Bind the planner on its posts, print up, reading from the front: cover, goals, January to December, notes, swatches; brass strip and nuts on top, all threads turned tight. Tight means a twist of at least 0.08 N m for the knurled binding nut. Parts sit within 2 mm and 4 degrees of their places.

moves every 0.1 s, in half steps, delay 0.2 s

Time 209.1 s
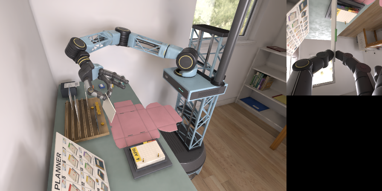C534 R460602402558558443575490566000t500487676i530614665m500510678r470614665e464568550

R578514424479496488500
R578514424478494486500
R577516425478494486500
R565514436482496488500
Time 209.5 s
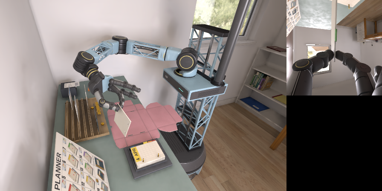C534 R477605386565544438571493570000t500487676i530615664m500510678r470615665e460581542

R551510451487498492500
R529504472492498496500
R510502490
hold
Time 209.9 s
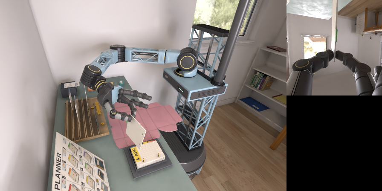C534 R489607373570532436568496573000t500487676i530615664m500510678r470615665e457594533

hold
Rt500504499i500501500m500493497r500501499
R500500500500502497500t500510496i500499501m500484493r500499501
R500506500504504492500t500517492i500494504m500474486r500495504
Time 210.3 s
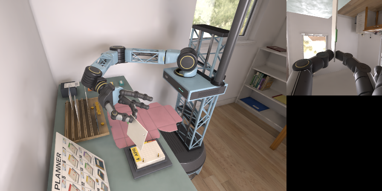C534 R490607373570531436568497573000t500487676i530615664m500510678r470615665e457596532

R500516503509506486500t500520490i500492505m500469482r500492505
R501524504514510478500t500520490i500492505r500492505
R500528507516512474500i500492505r500492505
R500530507518512470500i500492505r500492505
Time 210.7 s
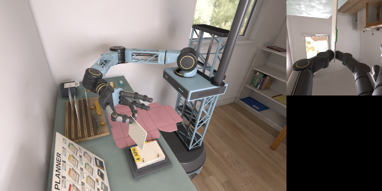C534 R490610373570528434571485569000t500489675i530608669m500508677r470608669e457598533

R502528506518514470500i500492504r500492504
R501530504519514472500i500492504r500493503
R500530507519512472500r500495502
R500532507518512470500
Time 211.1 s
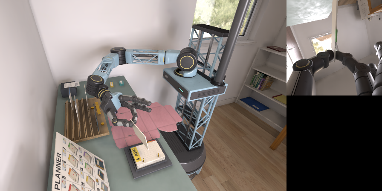C534 R490617374569522431571461558000t500489675i530598674m500508677r470598675e458601537

R502530506516514471500
R502530506519514472500
R500534507519512472500
R500536507519512472500
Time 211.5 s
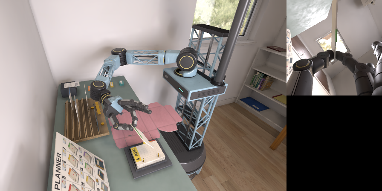C534 R490622375566517427566441547000t500489675i530596676m500508677r470596675e459604540

R500536507518514470500
R502538506518514470500
R503542508519512472500
R501540509517512473500
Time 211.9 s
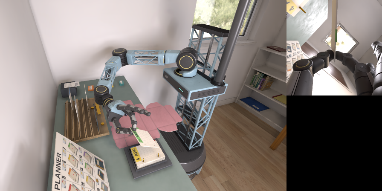C534 R490631377562513422553420529000t500489675i530596676m500508677r470596675e460607545

R501542509517514473500
R501544509519514472500
R503544508519514472500
R501544509518514470500
